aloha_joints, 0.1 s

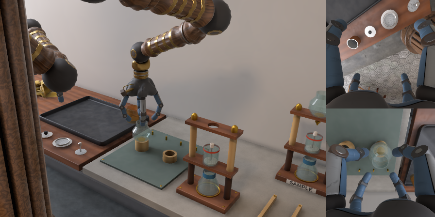R joints 30 74 -116 88 73 -64 37, 660 -103 926, 0 0 -100, 87 49 0, 84, tips 0 -52 179, 52 0 179, 0 51 179, -52 0 179. L joints -54 43 94 112 -44 -104 36, 560 332 995, 0 0 -100, 0 -100 0, 195, tips 0 110 179, 110 0 179, 0 -110 179, -110 0 179. Torso joints 563. Base. Camera -626 -664 1592, 86 31 -41, 35 -94 2
[-0.946, 0.746, 1.634, 1.958, -0.770, -1.808, 0.633, 1.00, 0.000, 0.110, 0.179, 0.110, 0.000, 0.179, 0.000, -0.110, 0.179, -0.110, 0.000, 0.179, 0.515, 1.297, -2.031, 1.534, 1.276, -1.121, 0.643, 0.43, 0.000, -0.052, 0.179, 0.052, 0.000, 0.179, 0.000, 0.051, 0.179, -0.052, 0.000, 0.179, 0.563, 0.000, 0.000, 0.000]

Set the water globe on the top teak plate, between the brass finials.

[-0.946, 0.746, 1.634, 1.957, -0.770, -1.808, 0.633, 1.00, 0.000, 0.110, 0.179, 0.110, 0.000, 0.179, 0.000, -0.110, 0.179, -0.110, 0.000, 0.179, 0.512, 1.285, -2.034, 1.519, 1.269, -1.115, 0.638, 0.40, 0.000, -0.047, 0.179, 0.047, 0.000, 0.179, 0.000, 0.046, 0.179, -0.047, 0.000, 0.179, 0.563, 0.000, 0.000, 0.000]
